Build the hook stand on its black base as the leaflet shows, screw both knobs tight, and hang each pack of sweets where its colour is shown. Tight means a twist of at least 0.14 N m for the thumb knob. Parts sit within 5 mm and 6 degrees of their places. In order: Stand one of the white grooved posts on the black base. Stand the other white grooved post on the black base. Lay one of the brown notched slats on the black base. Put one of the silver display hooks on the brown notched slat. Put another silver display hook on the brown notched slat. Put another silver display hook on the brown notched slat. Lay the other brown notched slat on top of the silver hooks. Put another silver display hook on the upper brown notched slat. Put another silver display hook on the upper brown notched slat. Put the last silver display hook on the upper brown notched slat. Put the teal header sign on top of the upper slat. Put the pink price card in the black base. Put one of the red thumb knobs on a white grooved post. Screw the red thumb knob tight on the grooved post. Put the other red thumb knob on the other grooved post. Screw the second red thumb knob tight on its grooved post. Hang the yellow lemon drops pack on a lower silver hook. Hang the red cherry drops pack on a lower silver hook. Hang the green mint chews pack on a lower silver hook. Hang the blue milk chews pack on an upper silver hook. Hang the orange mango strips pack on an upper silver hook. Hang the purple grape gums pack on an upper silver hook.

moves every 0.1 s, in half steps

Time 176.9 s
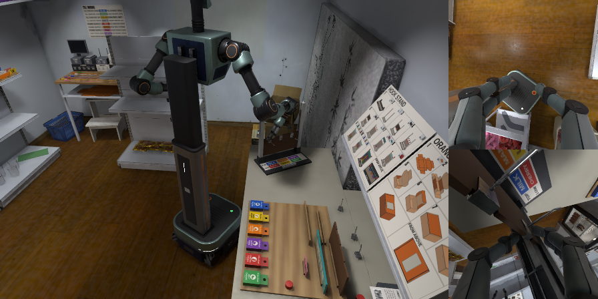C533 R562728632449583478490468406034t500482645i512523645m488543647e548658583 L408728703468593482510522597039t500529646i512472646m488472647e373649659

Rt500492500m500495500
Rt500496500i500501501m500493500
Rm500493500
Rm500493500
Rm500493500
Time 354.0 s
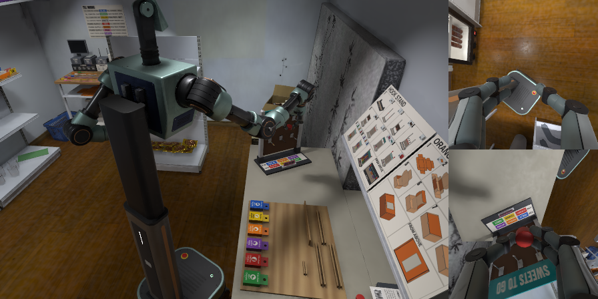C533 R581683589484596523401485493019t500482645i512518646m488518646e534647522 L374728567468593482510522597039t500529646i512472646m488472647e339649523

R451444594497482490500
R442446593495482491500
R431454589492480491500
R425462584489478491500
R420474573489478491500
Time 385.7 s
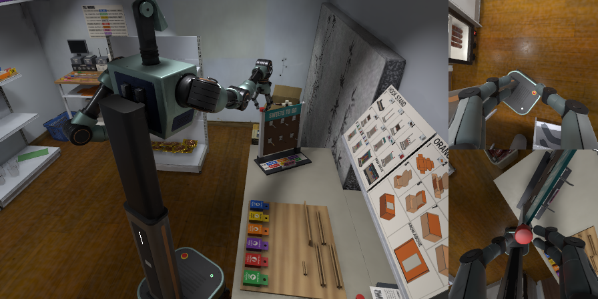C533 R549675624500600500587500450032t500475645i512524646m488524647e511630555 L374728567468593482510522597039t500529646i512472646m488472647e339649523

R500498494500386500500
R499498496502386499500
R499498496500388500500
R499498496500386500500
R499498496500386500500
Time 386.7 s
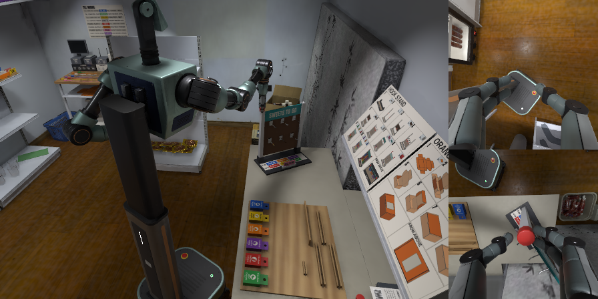C533 R549675623500600500501500600032t500475645i512524646m488525647e511630554 L374728567468593482510522597039t500529646i512472646m488472647e339649523

R500498497500388500500
R500498497500388500500
R500498497500386500500
R500498497500388500500
R502498499500386500500
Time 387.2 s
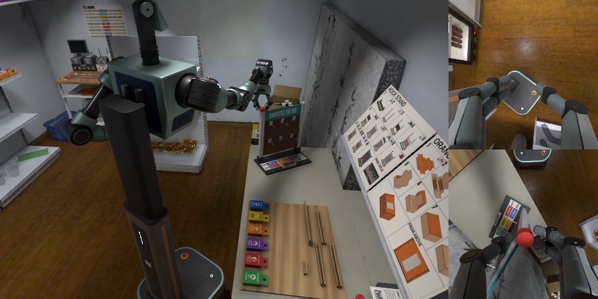C533 R549675623500600500414500552032t500475645i512524646m488525647e511630554 L374728567468593482510522597039t500529646i512472646m488472647e339649523

R500498500500388500500
R499496498500388500500
R499496498500388500500
R499498498500412500500
R500498497500454500500
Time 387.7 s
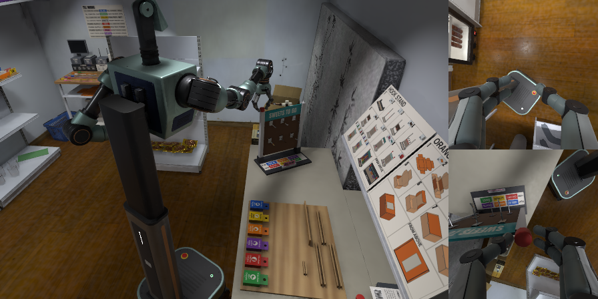C533 R549675624500600500406500465032t500475645i512524646m488525647e512629555 L374728567468593482510522597039t500529646i512472646m488472647e339649523

hold
hold
hold
R497498497
Rt500503500i500497500m500496500
Rt500504500i500496500m500495500
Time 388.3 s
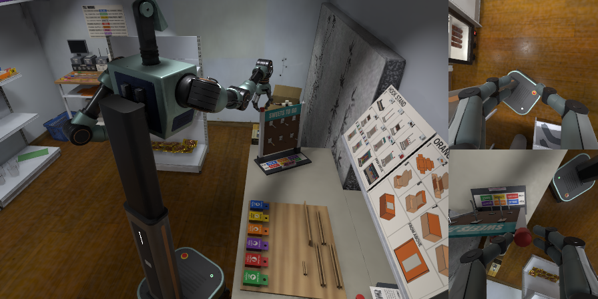C533 R549675624500600500407500464030t500476645i512523646m488523647e512630555 L374728567468593482510522597039t500529646i512472646m488472647e339649523

Rm500495500
Rt500504500i500496500m500495500
Rt500499500i500496500m500495500
Rm500500499
R500498497500508500500t500501500i500501500m500498499
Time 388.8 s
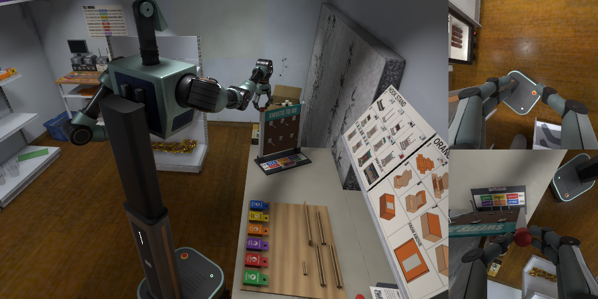C533 R549675624500600500407500464025t500476645i512518646m488519647e512630555 L374728567468593482510522597039t500529646i512472646m488472647e339649523

R500498497500546500500t500508498i500498499m500496498
R502498499502588499500t500513496i500494498m500491497
R500498497502610499500t500515495i500491497m500488496
R499498496500610500500t500513495m500487496
R499498496500614500500i500491497
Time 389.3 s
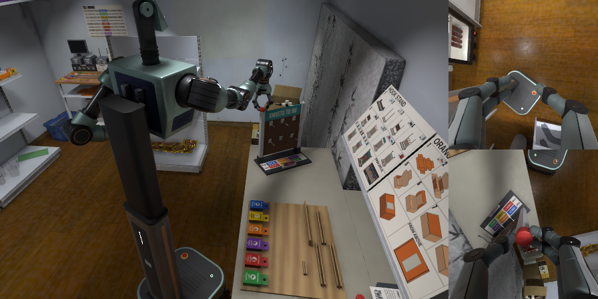C533 R549675624500600500410500544021t500480645i512518646m488519646e512630555 L374728567468593482510522597039t500529646i512472646m488472647e339649523

R499498496500614500500
R497498497500614500500t500512496
R497498497500614500500i500491497
R497498497500614500500
R499498496502614499500
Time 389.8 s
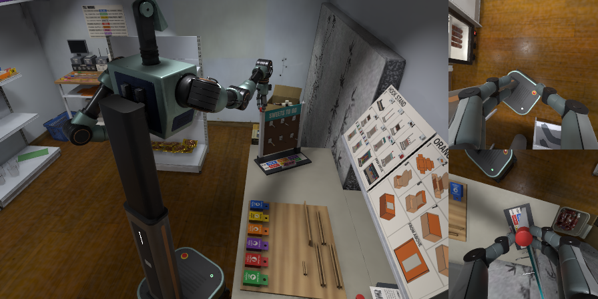C533 R549675624500600499493501600021t500480645i512518646m488518646e512629555 L374728567468593482510522597039t500529646i512472646m488472647e339649523

R499498496502614499500
R497498497500614500500
R497498497500616500500
R499498498500612500500
R499498498500614500500
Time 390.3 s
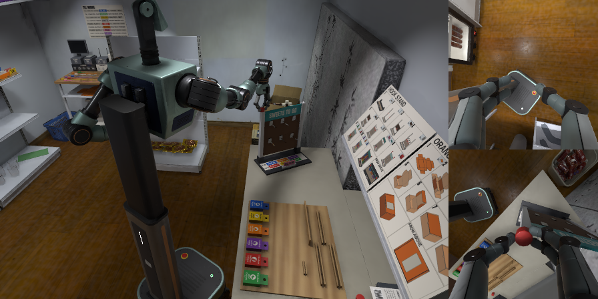C533 R549675624500600499583501556021t500480645i512518646m488518646e511629555 L374728567468593482510522597039t500529646i512472646m488472647e339649523

R500498497500612500500
R500498497502612499500
R499498498502612499500t500510496i500493498m500490497
R499498498500612500500t500512496i500492498m500489497
R499498498500612500500t500510496i500493498m500490497
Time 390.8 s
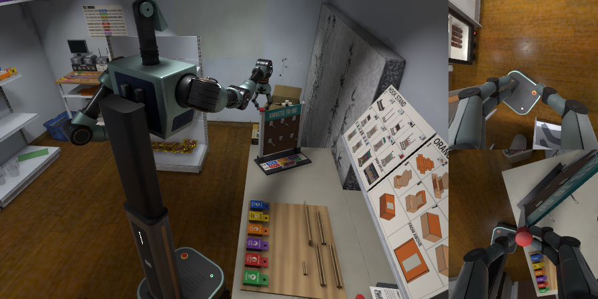C533 R549675624500600500591500458021t500480645i512518646m488519646e512629555 L374728567468593482510522597039t500529646i512472646m488472647e339649523

R500498497500614500500t500509497i500494498m500491497
R500498497500614500500t500510497i500493498m500490497
R500498497500612500500t500512496i500492497m500488496
R500498497502616499500t500508497i500494498m500491497
R500498497502614499500t500510497i500493498m500490497
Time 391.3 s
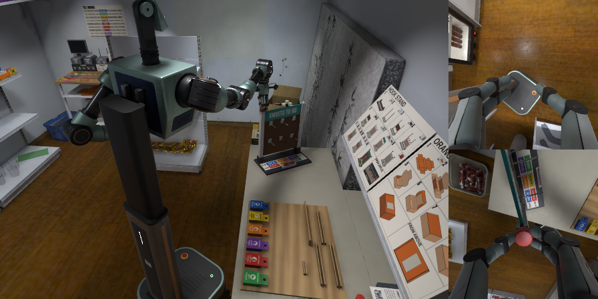C533 R549675624500600500510500401022t500479645i512517646m488518646e512629555 L374728567468593482510522597039t500529646i512472646m488472647e339649523

R500498497500604500500t500511496
R500498497500568500500t500512496
Ri500492497m500489496
R500498497500504500500
hold
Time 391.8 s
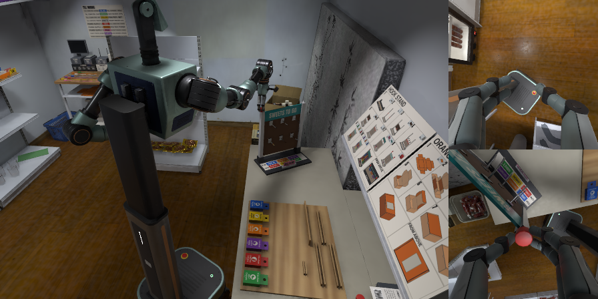C533 R549675624500600500470500405021t500479645i512517646m488518646e512629555 L374728567468593482510522597039t500529646i512472646m488472647e339649523

Rt500510497i500494498m500491497
R497498497t500507498i500496499m500494498
Rt500502499i500499499m500498499
Rt500499500i500501500m500501500
Rt500498500i500502500m500502500
Rt500497500i500503500m500503500
Ri500503500
R500498497m500502500
Ri500502500m500503500
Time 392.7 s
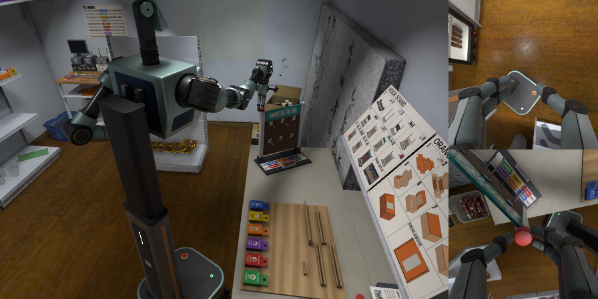C533 R549675624500600500470500405029t500475645i512521646m488522647e512629555 L374728567468593482510522597039t500529646i512472646m488472647e339649523

R500498497500494500500i500502501m500502500
R499498496500456500500i500502501
R498500494500416500500
R498500494500396500500i500501500
R496498495500392500500
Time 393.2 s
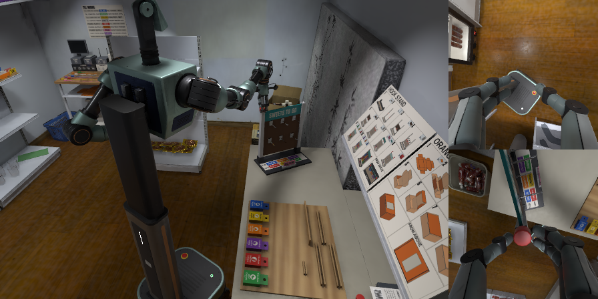C533 R549675624500600500530500405031t500475645i512524647m488524647e512629555 L374728567468593482510522597039t500529646i512472646m488472647e339649523

R497498497500390500500
R497498497500390500500
R499498496500392500500
R499498496500392500500
R499498496500392500500
